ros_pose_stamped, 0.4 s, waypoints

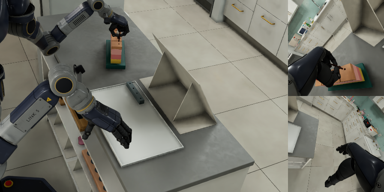R 468 -363 361, 0 0 -100, 100 0 0, 96, tips 15 -12 123, 21 106 124, 4 106 125, -13 107 122, -28 104 102. L 472 538 167, 3 13 -99, -95 -32 -7, 0, tips 17 -36 107, 19 -53 108, 7 -43 70, -10 -41 62, -21 -39 56. Base. Camera 505 -1142 1151, 6 78 -63, 100 0 9
right_pose: {position: {x: 0.4682, y: -0.3628, z: 0.3613}, orientation: {x: -0.707, y: -0.707, z: 0.000, w: 0.001}}
right_gripper: {position: 0.0960}
right_thumb: {thumb_x: 0.0149, thumb_y: -0.0120, thumb_z: 0.1231}
right_index: {index_x: 0.0211, index_y: 0.1056, index_z: 0.1242}
right_middle: {middle_x: 0.0039, middle_y: 0.1063, middle_z: 0.1253}
right_ring: {ring_x: -0.0125, ring_y: 0.1067, ring_z: 0.1216}
right_little: {little_x: -0.0281, little_y: 0.1044, little_z: 0.1022}
left_pose: {position: {x: 0.4718, y: 0.5381, z: 0.1667}, orientation: {x: -0.811, y: 0.582, z: 0.028, w: 0.061}}
left_gripper: {position: 0.0000}
left_thumb: {thumb_x: 0.0173, thumb_y: -0.0362, thumb_z: 0.1066}
left_index: {index_x: 0.0189, index_y: -0.0532, index_z: 0.1082}
left_middle: {middle_x: 0.0067, middle_y: -0.0433, middle_z: 0.0696}
left_ring: {ring_x: -0.0099, ring_y: -0.0409, ring_z: 0.0619}
left_little: {little_x: -0.0213, little_y: -0.0395, little_z: 0.0563}
base: {forward: 0.0000, left: 0.0000, turn_left: 0.000}

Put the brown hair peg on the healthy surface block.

right_pose: {position: {x: 0.4681, y: -0.3627, z: 0.3613}, orientation: {x: -0.707, y: -0.707, z: 0.000, w: 0.002}}
left_pose: {position: {x: 0.4705, y: 0.5370, z: 0.1598}, orientation: {x: -0.810, y: 0.580, z: 0.014, w: 0.085}}
left_thumb: {thumb_x: 0.0182, thumb_y: -0.0388, thumb_z: 0.1050}
left_index: {index_x: 0.0190, index_y: -0.0517, index_z: 0.1076}
left_middle: {middle_x: 0.0066, middle_y: -0.0432, middle_z: 0.0703}
left_ring: {ring_x: -0.0100, ring_y: -0.0412, ring_z: 0.0618}
left_little: {little_x: -0.0208, little_y: -0.0394, little_z: 0.0566}
base: {forward: -0.0002, left: 0.0001, turn_left: 0.000}
